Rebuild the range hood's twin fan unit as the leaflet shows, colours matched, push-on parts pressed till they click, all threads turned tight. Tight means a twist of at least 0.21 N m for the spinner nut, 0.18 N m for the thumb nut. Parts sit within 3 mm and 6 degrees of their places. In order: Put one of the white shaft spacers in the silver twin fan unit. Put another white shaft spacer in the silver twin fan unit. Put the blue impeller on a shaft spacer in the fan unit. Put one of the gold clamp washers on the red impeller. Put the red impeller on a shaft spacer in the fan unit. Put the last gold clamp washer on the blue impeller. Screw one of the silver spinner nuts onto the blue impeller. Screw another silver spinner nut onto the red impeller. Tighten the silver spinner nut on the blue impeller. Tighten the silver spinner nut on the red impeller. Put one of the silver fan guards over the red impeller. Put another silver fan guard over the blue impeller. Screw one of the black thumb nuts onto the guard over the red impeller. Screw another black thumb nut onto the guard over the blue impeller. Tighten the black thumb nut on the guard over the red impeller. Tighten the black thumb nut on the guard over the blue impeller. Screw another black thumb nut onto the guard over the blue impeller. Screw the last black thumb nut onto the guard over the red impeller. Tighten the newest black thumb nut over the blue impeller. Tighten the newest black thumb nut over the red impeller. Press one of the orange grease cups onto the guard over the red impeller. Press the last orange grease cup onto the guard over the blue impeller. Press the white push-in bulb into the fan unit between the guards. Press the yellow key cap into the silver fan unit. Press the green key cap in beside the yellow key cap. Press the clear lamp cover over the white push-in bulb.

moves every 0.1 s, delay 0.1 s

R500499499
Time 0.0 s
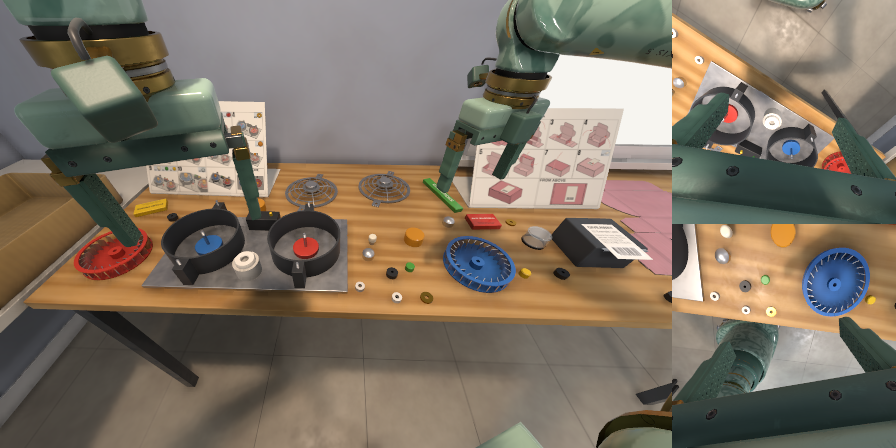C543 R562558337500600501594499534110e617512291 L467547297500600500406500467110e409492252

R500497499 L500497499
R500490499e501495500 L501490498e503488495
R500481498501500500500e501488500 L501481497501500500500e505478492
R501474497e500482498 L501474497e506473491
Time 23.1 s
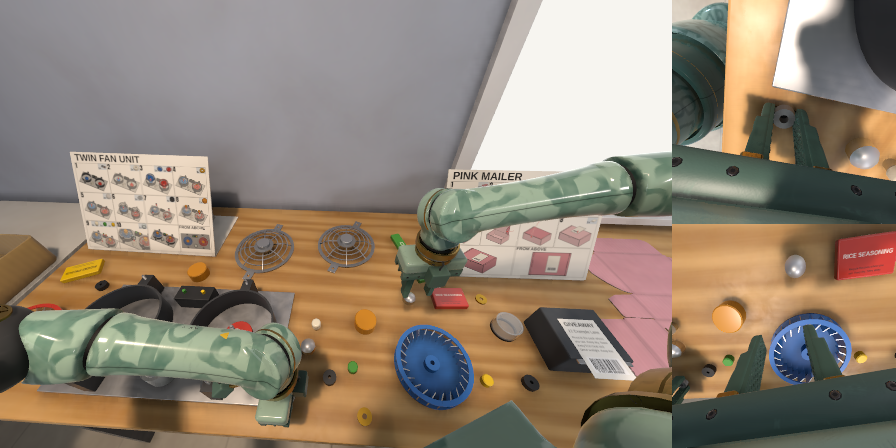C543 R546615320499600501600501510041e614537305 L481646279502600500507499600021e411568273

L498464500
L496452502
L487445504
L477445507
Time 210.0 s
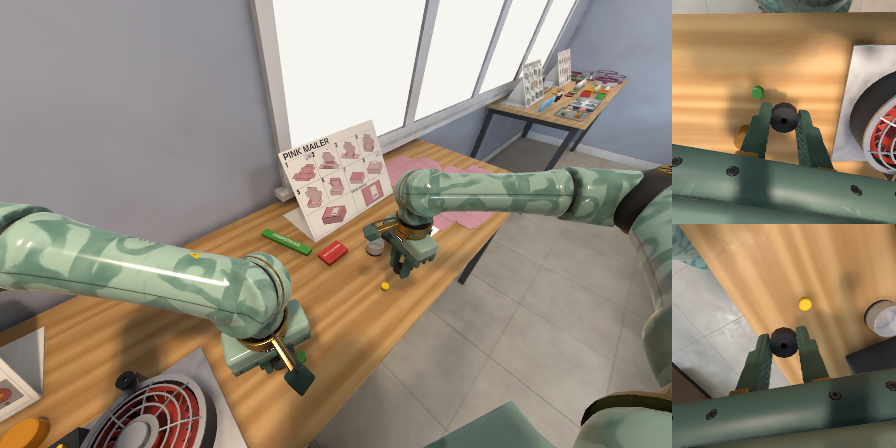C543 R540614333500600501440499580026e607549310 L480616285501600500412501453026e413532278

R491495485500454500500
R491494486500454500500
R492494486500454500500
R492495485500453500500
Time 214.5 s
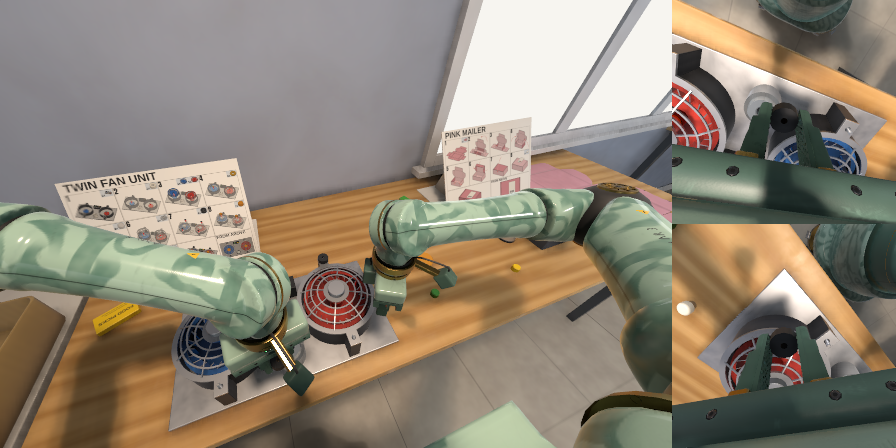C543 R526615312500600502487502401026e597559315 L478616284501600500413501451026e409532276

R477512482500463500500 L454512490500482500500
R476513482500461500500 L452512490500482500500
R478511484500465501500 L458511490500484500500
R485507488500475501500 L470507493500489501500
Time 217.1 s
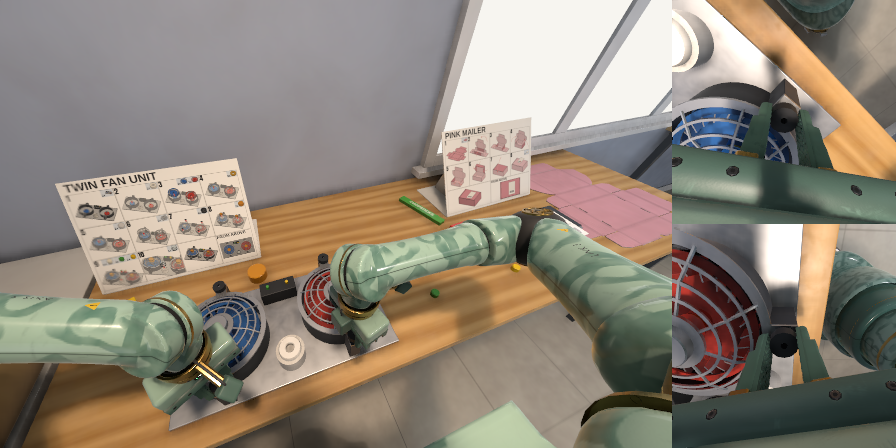C542 R513627303500600501554501416026e583571317 L453628280502600500432501427026e390539262

R500501500500558500500 L501502500500556500500
R500501500500560500500 L501502500500558500500
R500501501500561500500 L501502500500558500500
R500501501500561500500 L501502500500559500500
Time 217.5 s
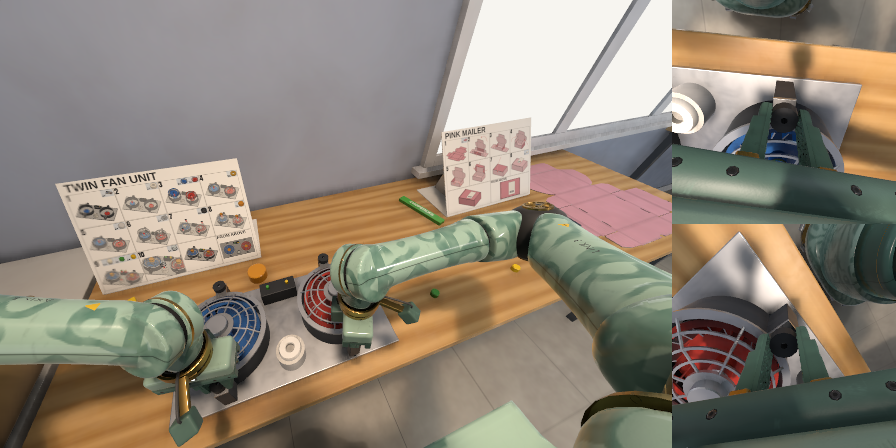C542 R513627303500600501482501402026e583569318 L453628280501600501400501491026e389540262

R500501501500561500500e500498501 L501502500500559500500
R500501501500561500500 L500502500500558500500
R500501501500560500500 L500502500500558500500
R500501501500560500500 L500502500500559501500
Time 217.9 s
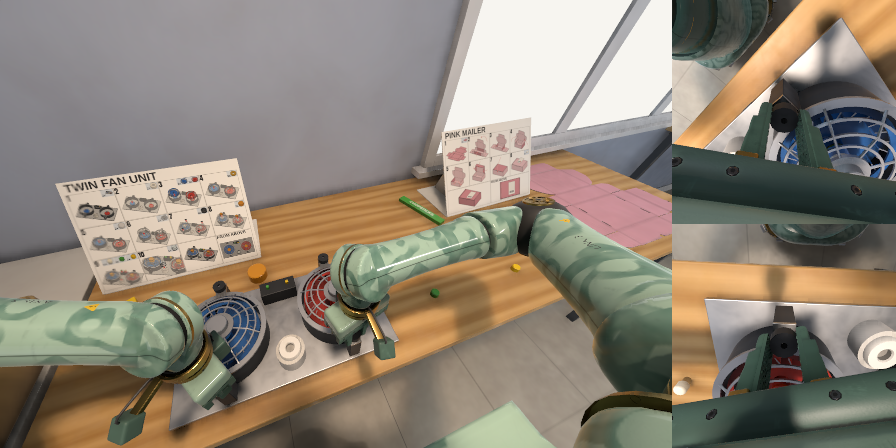C542 R513627303500600501412500453026e583567319 L453628280502600500428501569026e389541261

R501501501500560500500 L500502500500559501500
R501501501500561500500 L500502500500559500500
R501501501500561500500 L500502500500558500500
R501501500500560500500 L500502500500558500500
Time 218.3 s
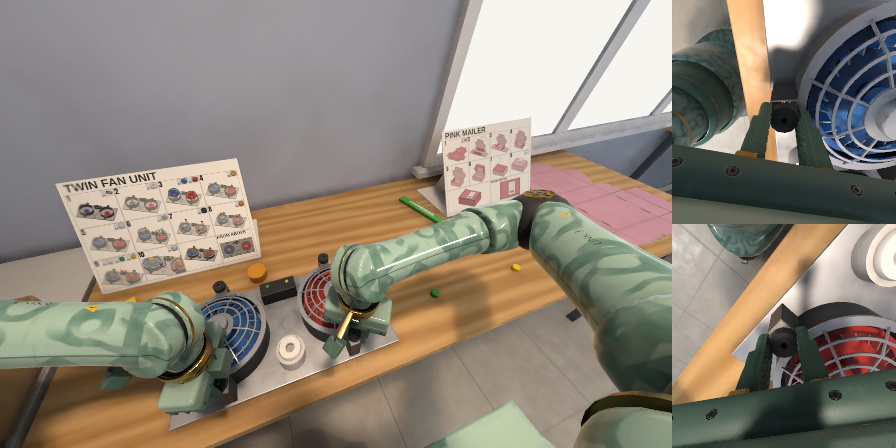C542 R513627303500600501407499538026e582564320 L453628280501600500506500600026e388543261

R501501500500560500500e500499500 L500502500500558500500
R501501500500561500500 L500502500501559500500
R501501500500560500500 L500502500501559500500
R501501500500560500500 L500502500500558500500
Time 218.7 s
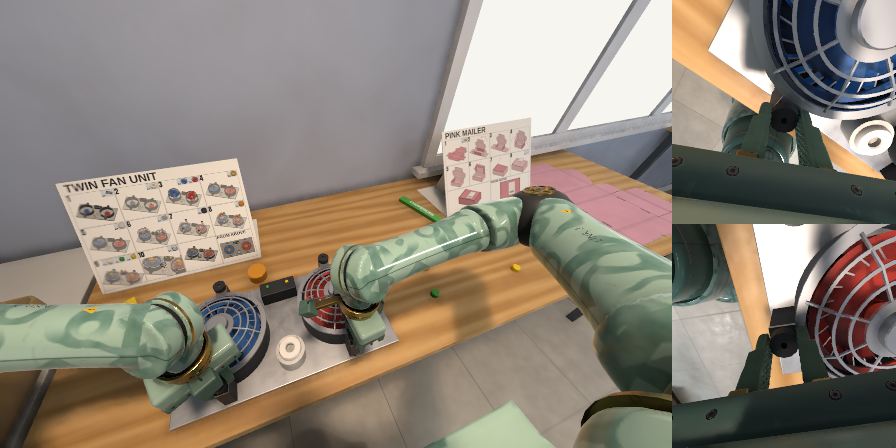C542 R513627303500600502471498596026e582563320 L453628280502600501579498561026e387545260

R501501500500561500500 L500502500500559500500
R501501500500560500500 L500502500500559500500
R501501500500561500500 L500502500501559500500
R500501500500560500500 L500502501501558500500
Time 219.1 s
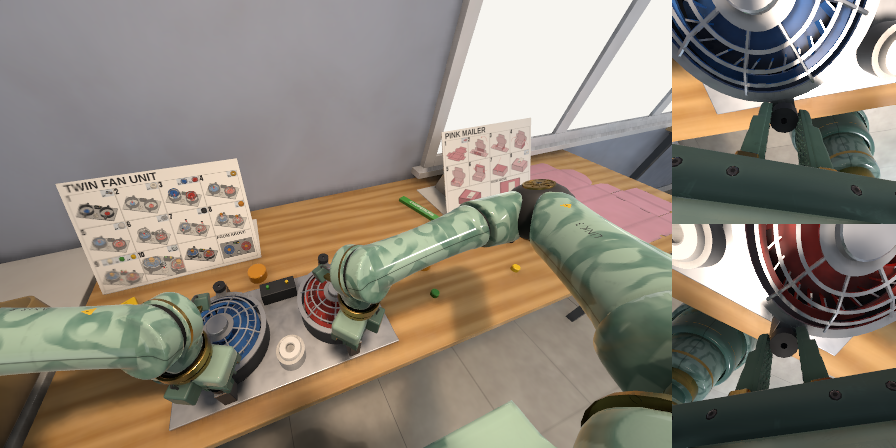C542 R513627303500600502555499583026e581560321 L453628280502600501598498480026e387547259

R500501500500560501500 L500502501500558500500
R500501500500560501500e500500500 L500502500500558501500
R500501500499560500500 L500502501500559500500
R500501500499557501500 L500502500500555500500
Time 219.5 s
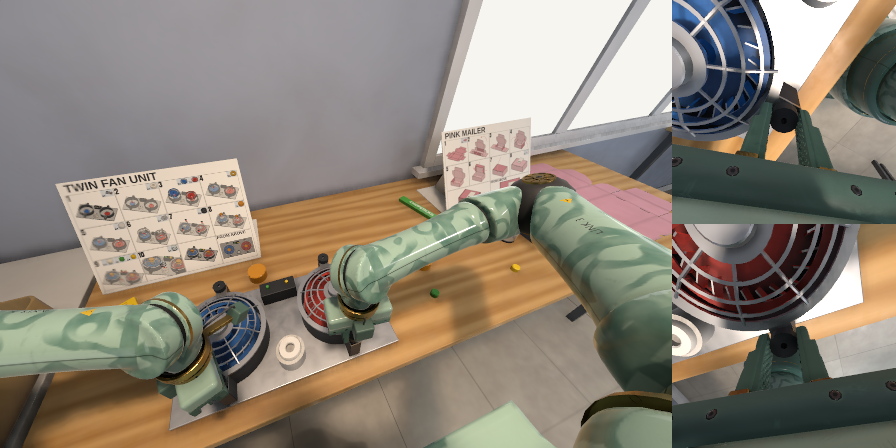C542 R512627303500600502599500511026e580558322 L453628280502600501550500413026e386548258

R500501500500536500500 L500502500500534500500
R500501500500514500500 L500501500500513500500
L500501500500503500500
hold
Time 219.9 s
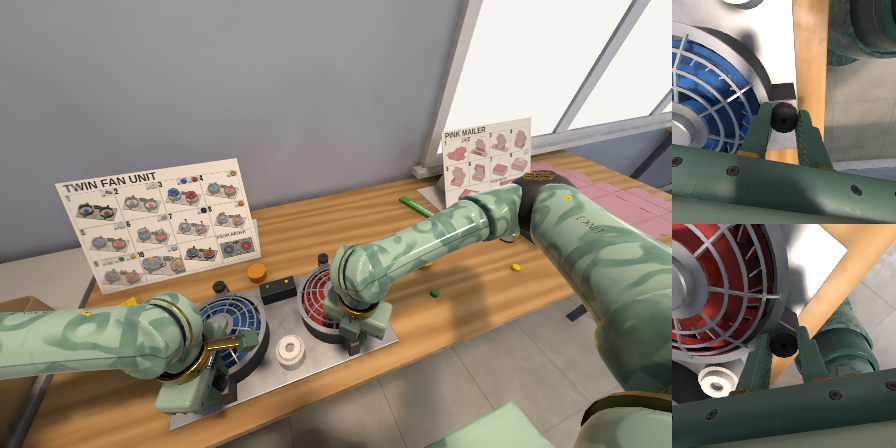C542 R512627303499600501591501458026e580557322 L453628280502600501500501400026e386549258

R500501500500499500510 L500501500500500500510
R500501500500499500509
L501501500
L501500500
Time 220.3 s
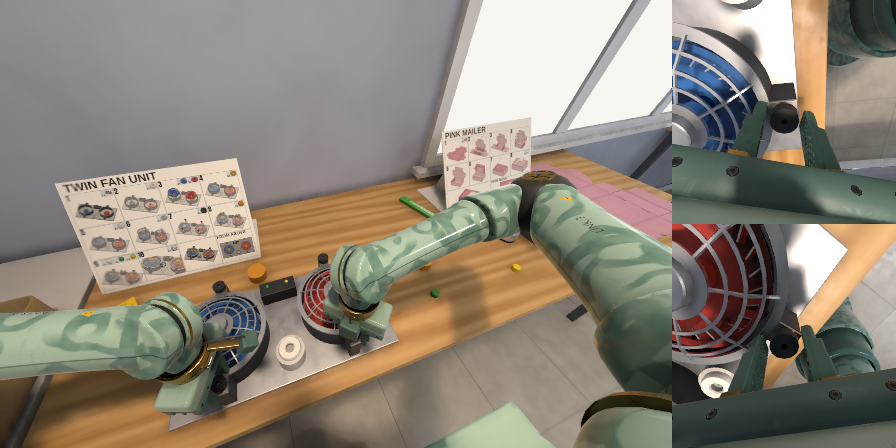C543 R512627303500600501591501458035e580557322 L453628280502600501500501400036e386550257

R500500499500496500500 L500499500500496500500
R500500499500477500500 L500499500500476500500
R500499500500455500500 L500500499500455500500
R501499500500444500500 L500500499500444500500
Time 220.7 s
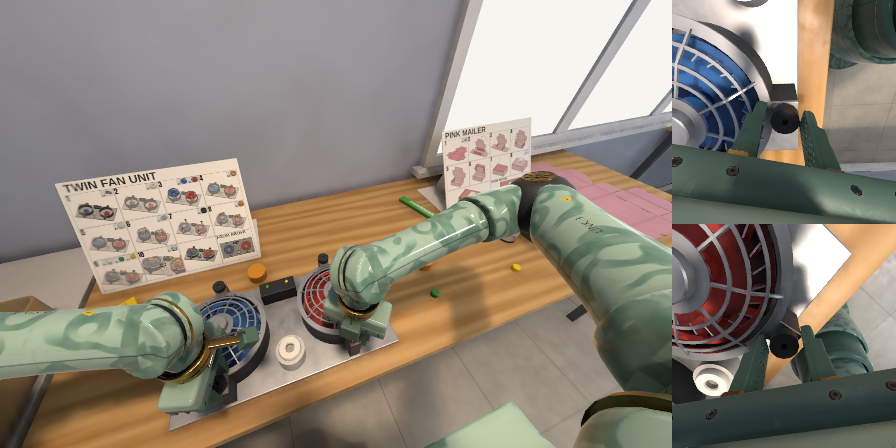C543 R512627302500600501596501471035e580558322 L453628280502600500514500401036e386549258

R501500500500442500500 L500499499500441500500
R500500499501442500500 L500499499500441500500
R500499500501442500500 L500499500500442500500
R500499500500442500500e503506498 L501499500500442500500
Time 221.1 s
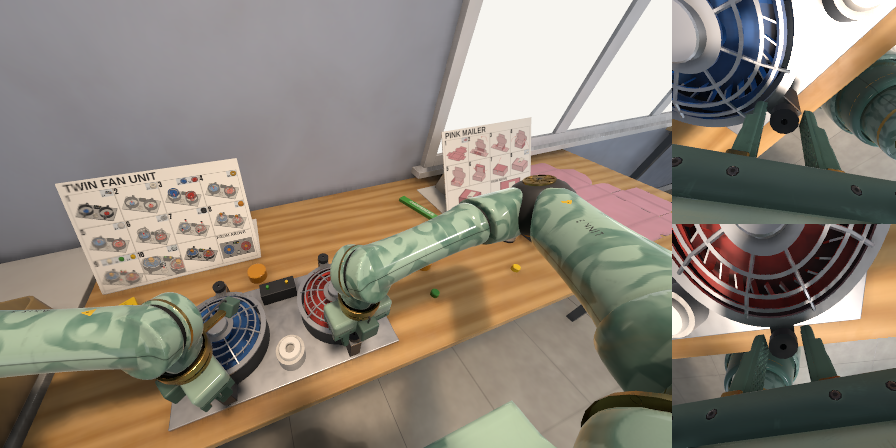C543 R512627302499600502579499561035e581559321 L453628280502600501589499454036e387547258

R501499500500443500500 L501500500500441500500
R501500500500442500500 L500500499500441500500
R500500499500442500500 L500499499500442500500
R500499499501442500500 L500499500500442500500
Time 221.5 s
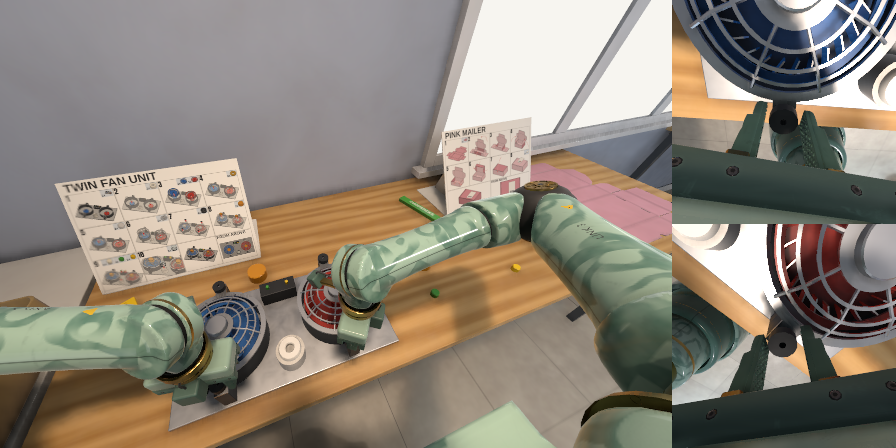C543 R513627303499600501506499600035e582562320 L453628280502600501593498538036e387545259

R500499500501442500500 L500499500500441500500
R500499500500442500500e501507498 L500499500500441500500
R500500500500442500500 L501500499500441500500
R500500500501442500500 L501500500500442500500
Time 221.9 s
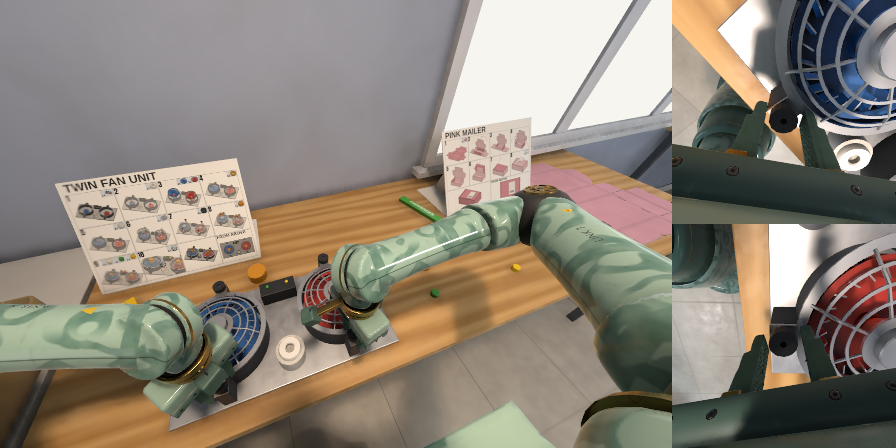C543 R513627303499600501429499570035e583564320 L453627280501600501531499595036e388543260

R500499500501442500500 L500499500500442500500
R500499499500442500500 L500499499500441499500
R500499499500442500500 L500499499500441499500
R500500500501442500500 L500499500500441500500
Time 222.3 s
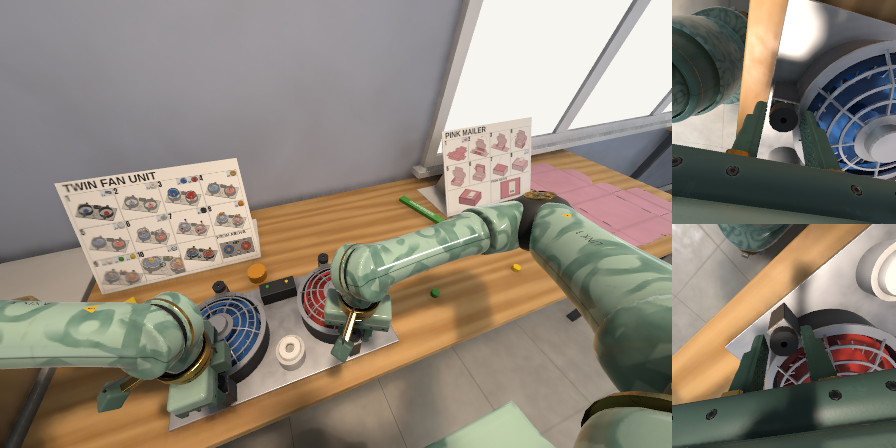C543 R513627303500600501400500492035e583565319 L453627280502600501448500585036e388541261

R500500500501442500500 L500499500499442500500
R500499500500442500500e502508496 L500500499500441499500
R500499499500442500500 L500500499500441500500
R501500499500443500500 L500499500500442500500e501499501
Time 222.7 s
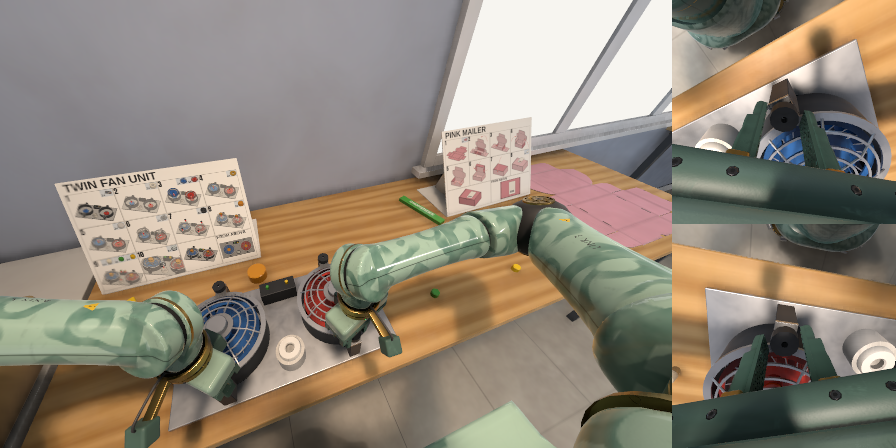C543 R513627303500600501433501426035e583567318 L453627280502600501403501526036e389540261

R500500500500447500465 L500499500500446500464
R500499500500466500500 L500499500500465500500
R500499499500487500500
R500499500
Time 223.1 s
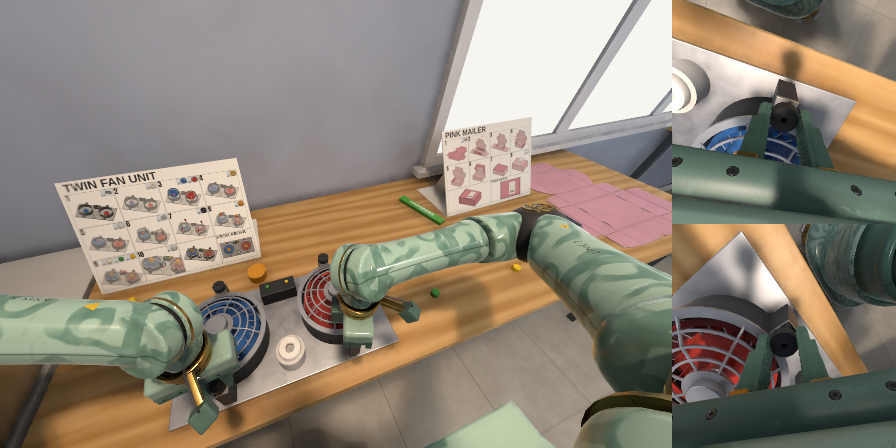C543 R513627303500600501497501400026e583570317 L453627280501600500411501455027e390539262

R500499500500504500500 L501499500500504499500
R500499500500524500500 L501499500500524499500
R500499500501546500500 L501499500500546500500
R500499500500556500500 L500499500500557500500
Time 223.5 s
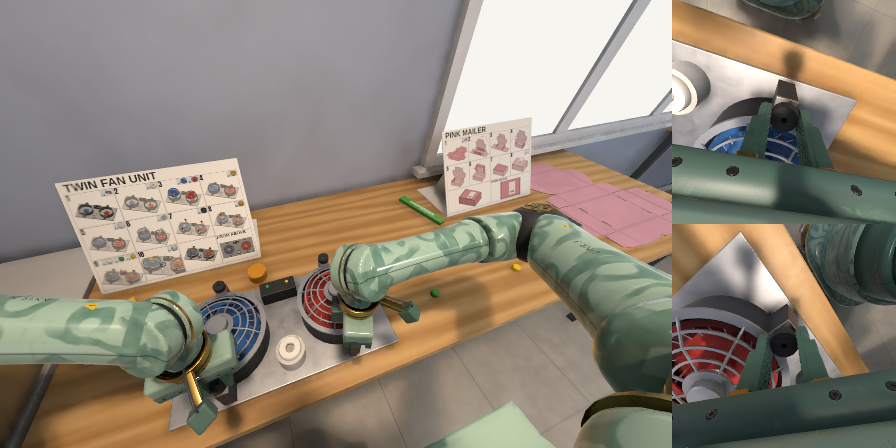C543 R513627303500600501476501403026e583568318 L453627280501600500403501476027e389540261

R500499500500558501500 L500499500500559500500
R500499500500558500500 L500499500500559500500
R500499500500558500500 L500499500500559500500
R500499500500558500500e500497501 L500499500500559500500
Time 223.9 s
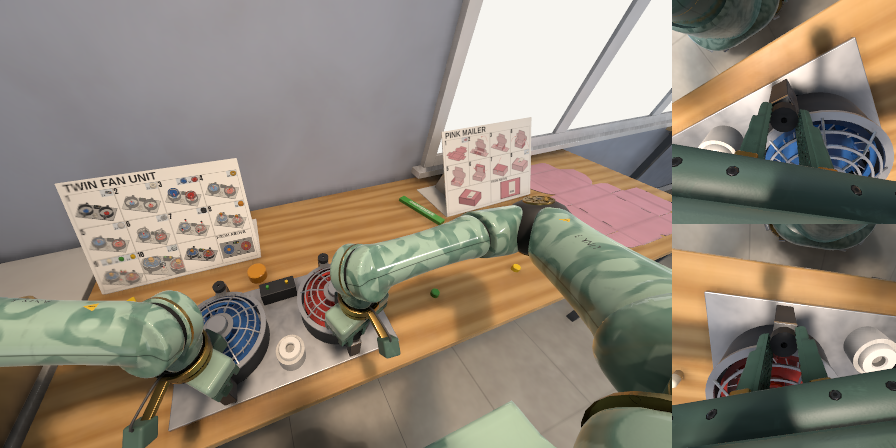C543 R513627303500600501411500454025e582566319 L453627280501600500419501558027e388542261

R500499500500559500500 L500499500500559500500
R500499500500558500500 L500499500500558500500
R500499500500558500500 L500499500500558500500
R500499500500558500500 L500499500500558500500
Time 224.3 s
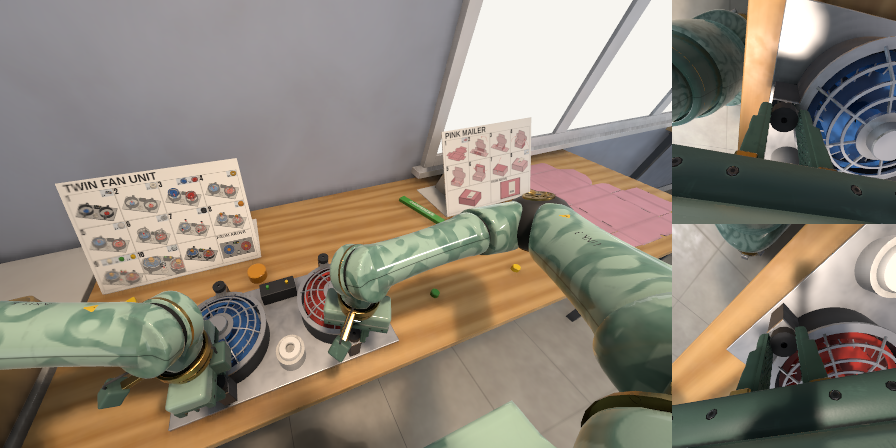C543 R513627303500600501404499527025e582565319 L453627280501600500481500598027e388543260

R500499500500558500500 L500499500500559500500
R500499500500558500500 L500499500500559500500
R500499500500558500500 L500499500500558500500
R500499500500558501500e501498500 L500499500500558500500
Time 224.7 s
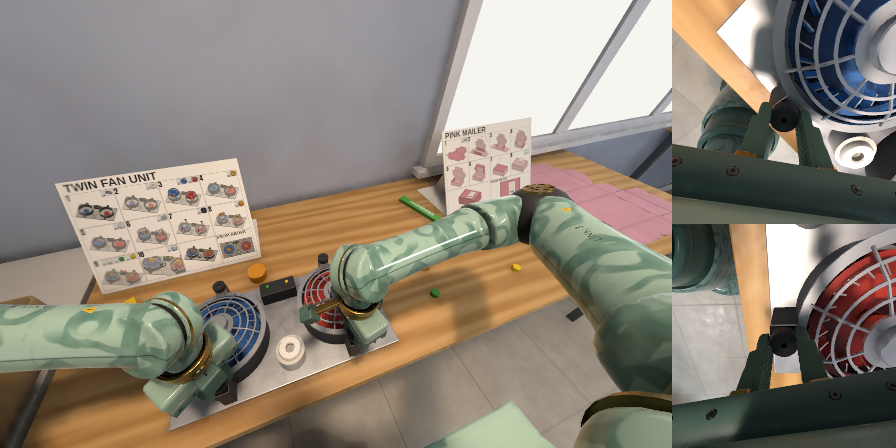C543 R512627303500600501458499591025e582562320 L453627280502600500563499578027e387545259

R500499500500558501500 L500499500500559500500e501501500
R500499500500558500500 L500499500500559500500
R500499500500558500500 L500499500500559500500
R500499500500558501500 L500499501500559500500
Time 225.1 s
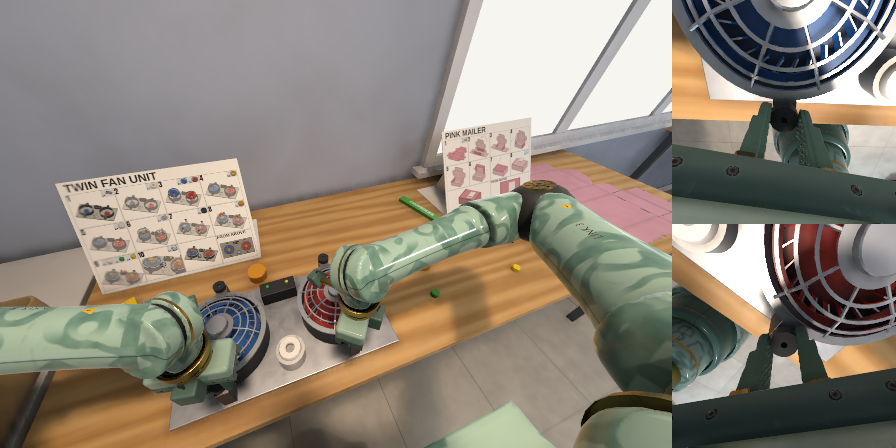C543 R512627303500600501541499591025e581561321 L453628280502600500600498503027e387546259

R500499500500558501500 L500499501501558500500
R500499500500558500500 L501499501501558500500
R500499500500558500500 L501499500500558500500
R500499500500558501500 L501499500500559500500
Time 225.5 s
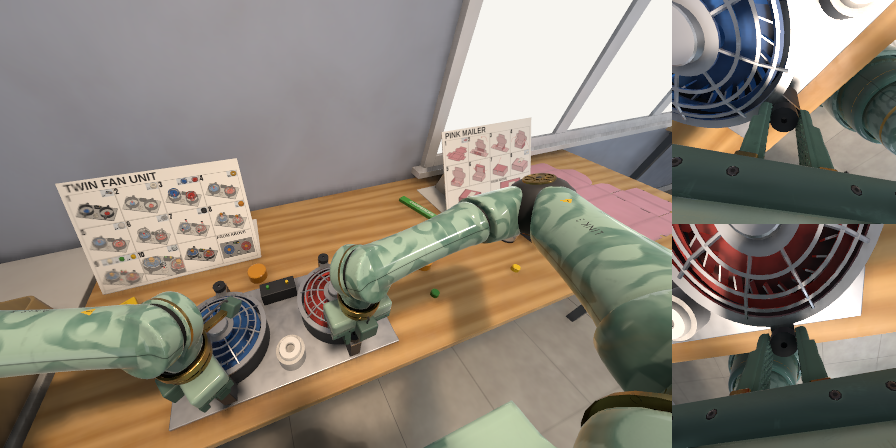C543 R512627303500600501598500518025e580557322 L453628280502600500559499419027e386549258

R500499500500554501500 L501499500500555500500
R500499500500534501500 L501499500500535500500
R500499500500513500500 L501499500500513500500
hold
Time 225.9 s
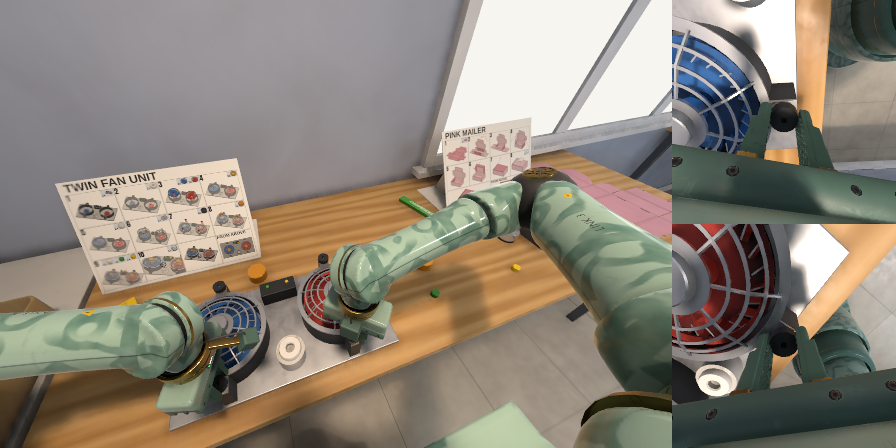C543 R512627303500600501591501459025e580556322 L453628280501600500501500400027e386550257

hold
R500499500500500501510 L501499500501500500510
Re503505498 L501499500501500500508
R501500499500496500500 L500500499500495500500
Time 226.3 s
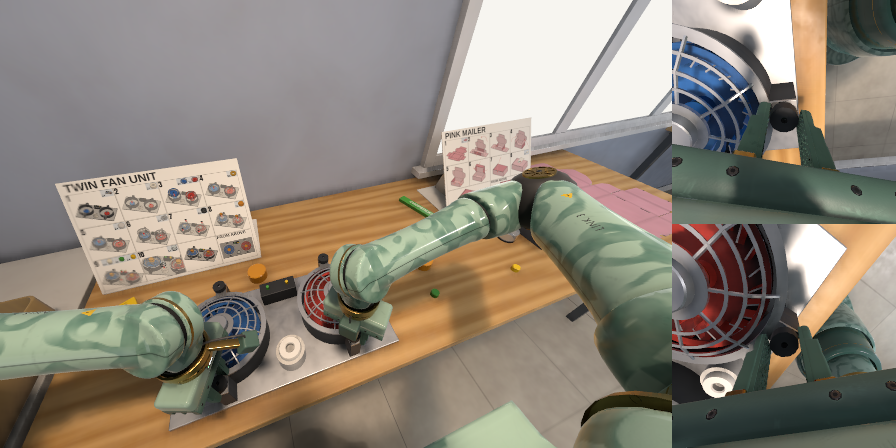C543 R512627303499600501590501457035e580556322 L453628280501600501498501400037e386550257

R501500499500476499500 L500500499500475500500
R500500499500454500500 L500500500500454500500
R500500500500444500500 L500500500500444499500
R500499500500442500500 L500499500500441499500
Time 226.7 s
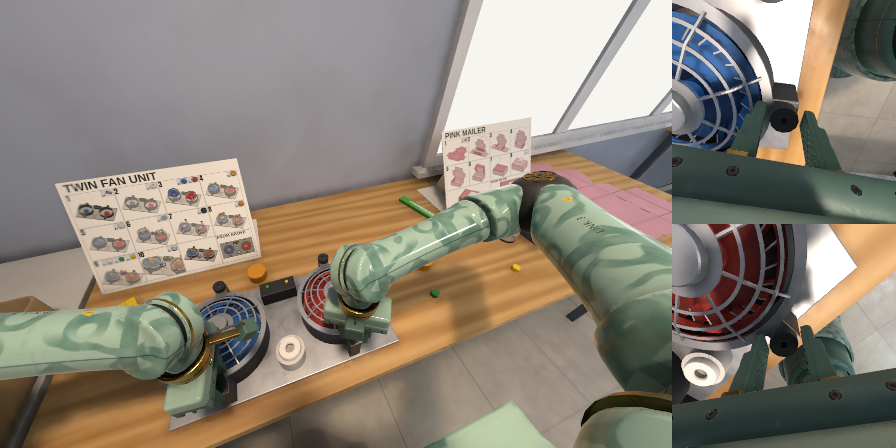C543 R513627303499600501600501500035e581558321 L453628280501600501542500409037e386549258

R500499500501442500500 L500499499500440500500
R500500500501442500500 L500499499500441500500
R500500499500442500500 L500500499500441500500
R500500499500442500500 L500500500500442500500
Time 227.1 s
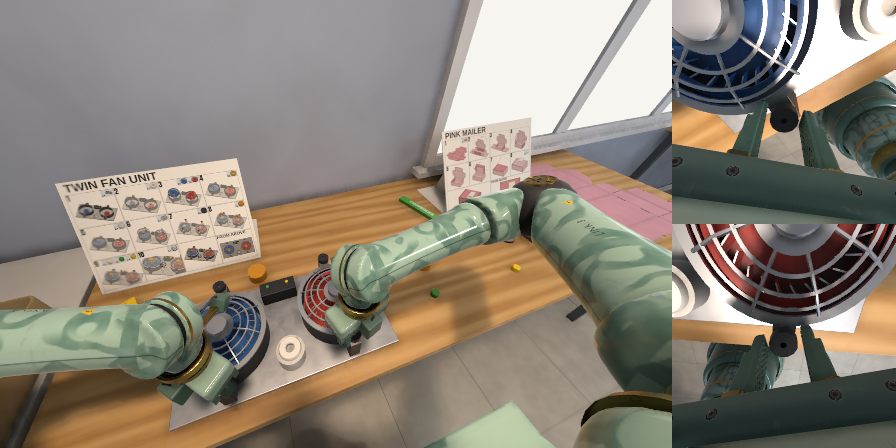C543 R512627303499600502565499576035e581560321 L453627280502600501597498475035e386547258

R500499500500442500500e502507498 L500500500500442500500
R500499500501441500500 L501499500500441500500
R501500499501442500500 L501499499500441500500
R501500500501442500500 L500499499500441500500
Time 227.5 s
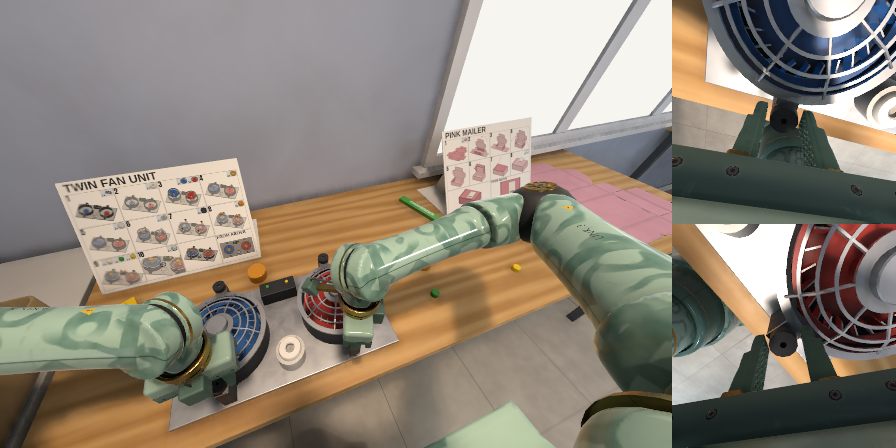C543 R512627303499600501485498599035e582562320 L453627280502600501582498558035e387545259

R500500500500442500500 L500500500500441500500
R500500499500442499500 L500500500500441500500
R500499500501442500500 L500500500500441499500
R500499500501442500500 L500499499500441499500
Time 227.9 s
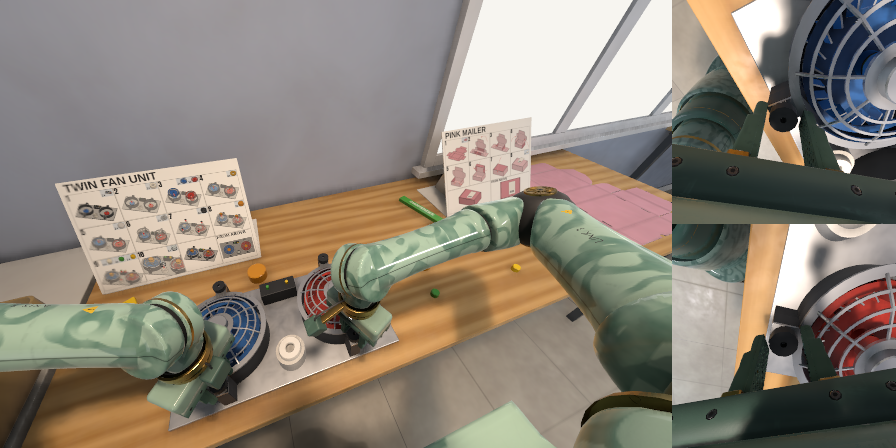C543 R513627303500600501415499553035e582564320 L453627280501600501508499600035e388544260

R500500499500442500500e502508497 L500499499500442500500
R500500499500442500500 L500500500500442500500
R500500500500442500500 L500500500500441500500
R500500500501442500500 L500499499499441499500
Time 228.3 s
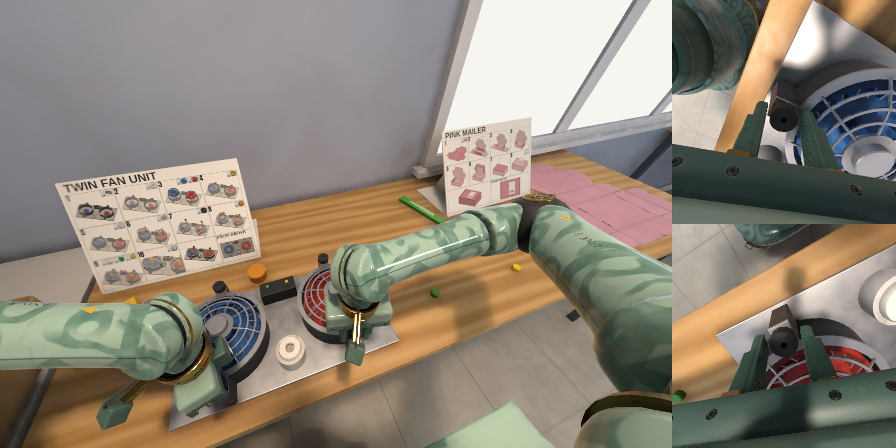C543 R513627303499600501402500481035e583566319 L453628280501600501438500578035e388542260

R500499500501442500500 L501499499500442499500
R500499500500443500500 L500500500500442500500
R501500500500442500500 L500500500500441500500
R501500500500446500465 L500499500500445500465
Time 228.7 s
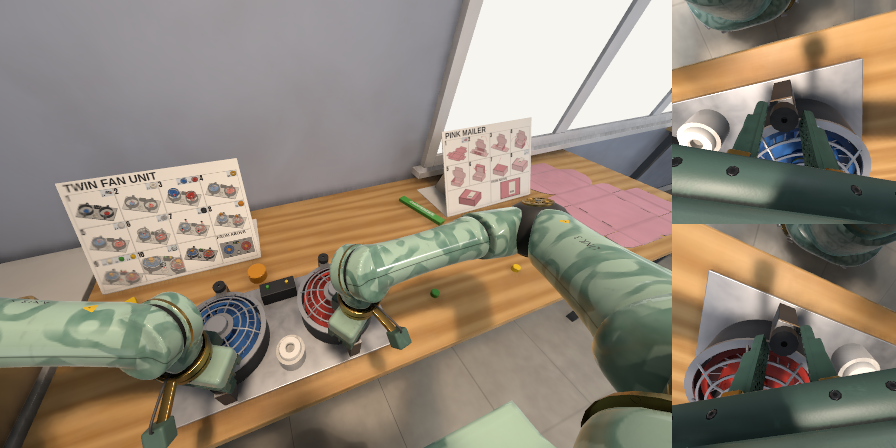C543 R513627303500600501450501413035e583568318 L453627280501600501400501503035e389540261

R500499499500466500500 L501499499500466500500
L501499499500487500500
hold
R500499500500504500500e501503498 L501499499500504499500
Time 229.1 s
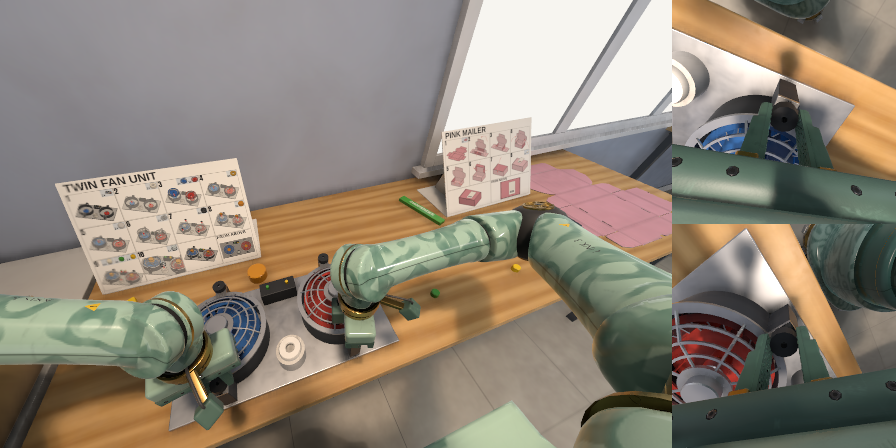C543 R513627303500600501500501400027e583569318 L453628280501600501413501452026e390539262

R500499500500524500500 L501499499500525500500
R500499500500546500500 L501499499500547500500
R500500500500556500500 L501499499500557500500
R500500500500558500500 L501499499500560500500
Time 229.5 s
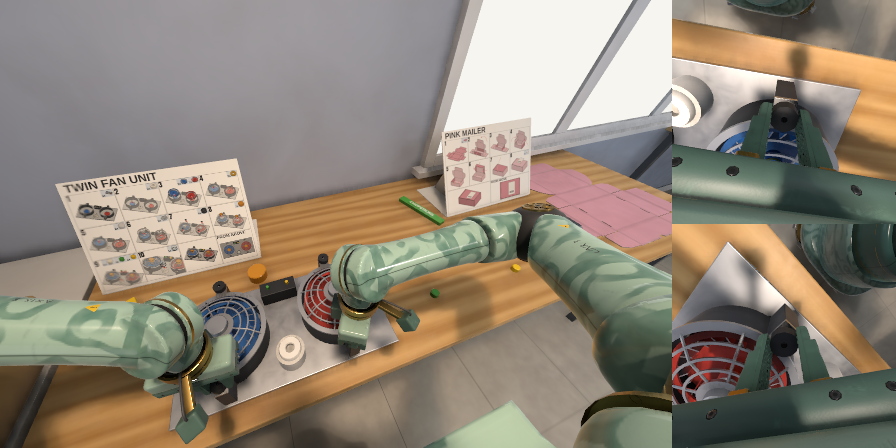C543 R513627303500600501467501406027e583569318 L453628280501600501401501484026e389540261

R500500500500558500500 L500499499500560500500
R500500500500558500500 L500499499500559500500
R500500501500558500500 L500499499500558501500
R500500501500559500500 L500499499500559501500
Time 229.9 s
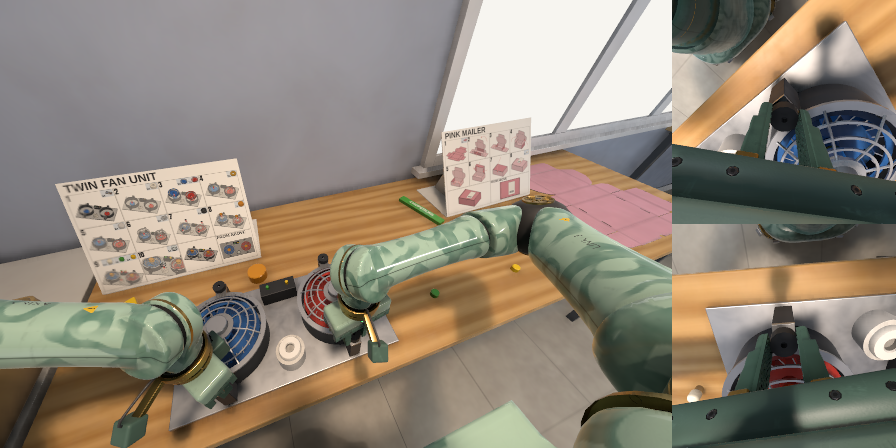C543 R513627303500600501407500463027e583566319 L453628280502600501424501565026e388542260

R500500501500558500500 L500499500500559501500
R500500501500558500500e500498501 L500499500500559501500
R500500500500559500500 L500499500500559500500
R500500500500558500500 L500499500500559500500
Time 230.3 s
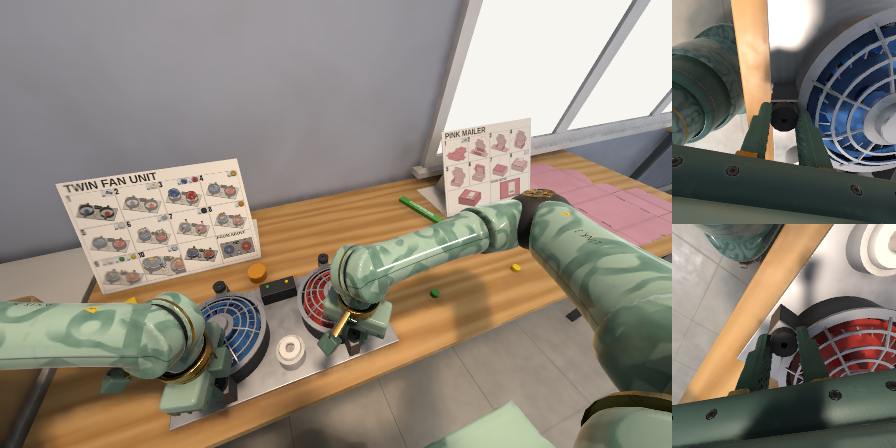C542 R513627303500600501412499547027e582564320 L453628280502600501501499600026e388543260

R500500500500558500500 L499499500500559500500
R501500500500558500500 L500500500501559500500
R501500500500559500500 L500500501501559501500
R501500500500558500500 L500499501501559501500
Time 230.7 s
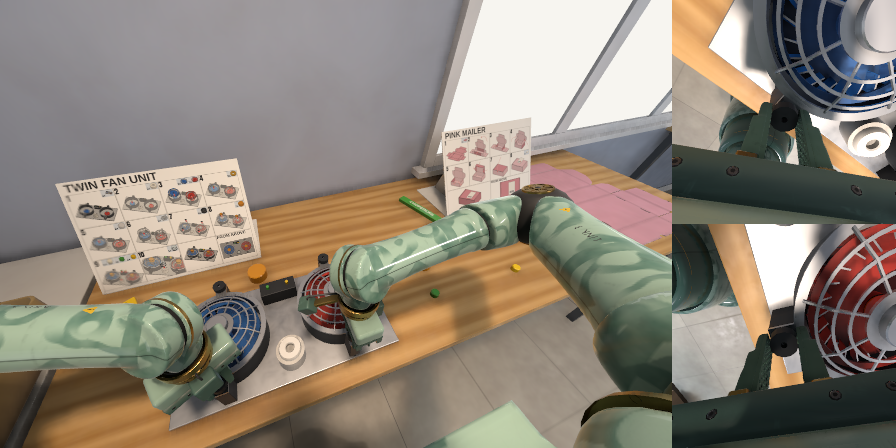C542 R512627303500600502488498599027e581561321 L453628280502600500584498555026e387546259

R501500500500558500500 L500499501500559500500
R501500500500558501500 L500499500500559500500
R500500500500558501500 L500499500500559500500
R501500500499559500500e500499500 L500499500500559500500
